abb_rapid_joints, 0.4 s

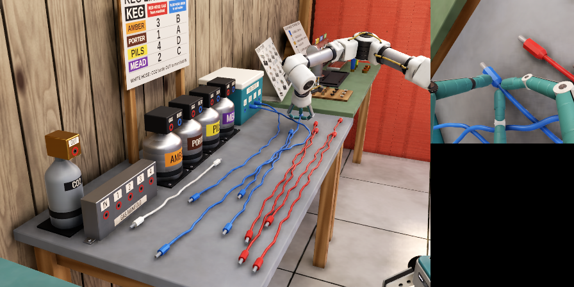R joints 131 59 -120 96 -109 110 132, 553 -504 35, -13 -66 -74, 15 72 -67, 12, tips 0 -23 199, 8 1 195, -8 0 195. Torso joints 156. Base. Camera 898 1311 643, 1 -93 -37, -100 -1 0
MoveAbsJ [130.7,58.8,-120.1,95.9,-109.3,109.9,131.6], vmax, fine, tool0;
g_MoveTo 12.4;
Set_thumb [0.0,-22.6,199.5];
Set_index [7.7,0.5,195.3];
Set_middle [-7.5,0.3,195.2];
Set_torso [156.2];
Set_base [0.0,0.0,0.0];

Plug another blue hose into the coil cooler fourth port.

MoveAbsJ [140.3,67.2,-123.1,106.1,-118.9,104.8,112.4], vmax, fine, tool0;
g_MoveTo 11.8;
Set_thumb [0.0,-21.2,199.0];
Set_index [-7.3,-3.5,188.9];
Set_middle [6.4,-3.3,189.7];
Set_base [-0.1,0.0,0.0];
